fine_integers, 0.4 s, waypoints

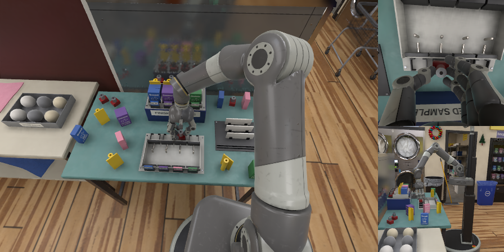R 466 344 932, -15 2 -99, -20 98 5, 23, tips 0 -24 176, 30 17 178, 0 22 179, -30 16 178. Base. Head 15 56. Camera 9 176 1704, 54 15 -83, 27 -96 0
46563,34399,93187,3113,-29803,-457,2270,0,-2408,17617,3034,1690,17799,0,2192,17906,-3034,1644,17771,0,0,0,2698,9779

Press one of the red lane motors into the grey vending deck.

46613,34537,92581,3104,-29748,-337,700,0,-1905,17418,3034,1489,17699,0,1593,17707,-3034,1542,17771,-1,2,-2,2690,9774
